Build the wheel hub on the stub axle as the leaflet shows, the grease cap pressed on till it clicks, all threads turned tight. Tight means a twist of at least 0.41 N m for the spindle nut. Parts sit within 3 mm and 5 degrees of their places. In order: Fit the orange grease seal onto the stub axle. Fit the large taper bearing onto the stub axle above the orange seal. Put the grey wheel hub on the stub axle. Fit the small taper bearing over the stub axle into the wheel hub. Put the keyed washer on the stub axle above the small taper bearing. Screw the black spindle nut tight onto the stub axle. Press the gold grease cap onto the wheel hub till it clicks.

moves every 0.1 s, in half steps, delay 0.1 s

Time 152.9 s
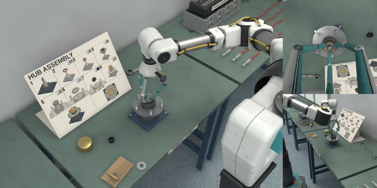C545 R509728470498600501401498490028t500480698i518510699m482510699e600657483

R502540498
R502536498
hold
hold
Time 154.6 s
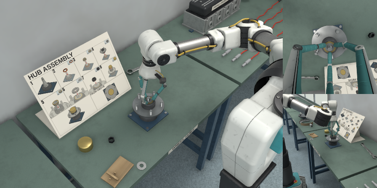C545 R509730470498600501401498490037t500474699i521512699m479512699e601657482

R500446486500502500500t500493501i508505501m492505501
R496444466500506500500t500499500i502501500m498501500
R493452440500508500500
R489472405500510498500e467502496
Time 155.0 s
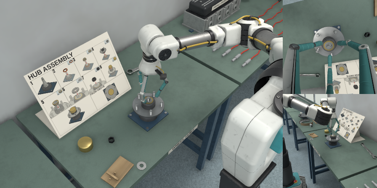C545 R508722466498600501400498492053t500467700i529517699m471516700e599655483

R486496377500510498500
R484518357500510498500
R485536349500510498500
R485550347500510500500
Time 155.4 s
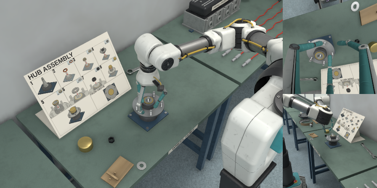C545 R506723446499600501400499498053t500467700i529517699m471516700e591659480

R485558349500510500500
R486566353500510500500
R487570361498510500500
R486572377498510500500
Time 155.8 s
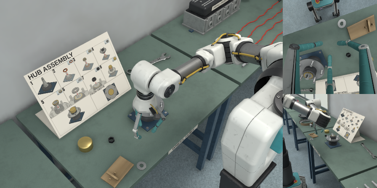C545 R504734423500600501400500503053t500467700i529517699m471516700e580670471

R488568395498510500500
R493562418500508500500
R495556440500508500500
R498544462e492522479
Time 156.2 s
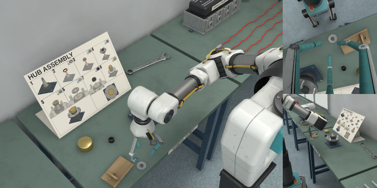C545 R502745407500600500400500509053t500467700i529517699m471516700e574679463

R498532478500504500500
hold
R499508494
hold
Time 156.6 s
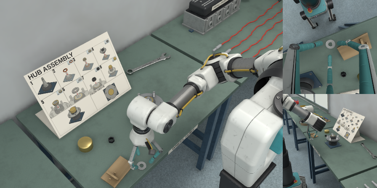C545 R502748405500600500401500510053t500467700i529517699m471516700e574681461

hold
hold
R500508498
R500516496
R500530496
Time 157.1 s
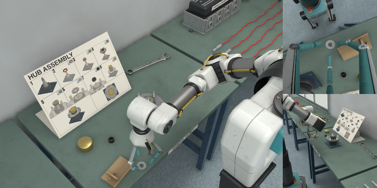C545 R502750405500600500401500510053t500467700i529517699m471516700e574681461

R500536496
R500532496
R500524498
hold
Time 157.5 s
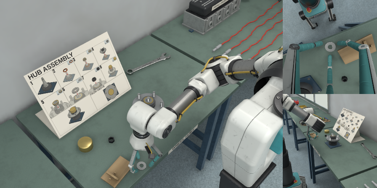C545 R502755405500600500401500510053t500467700i529517699m471516700e575683460

R500506498
hold
Ri499500500
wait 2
Rt500505500i496498500m505498500
hold
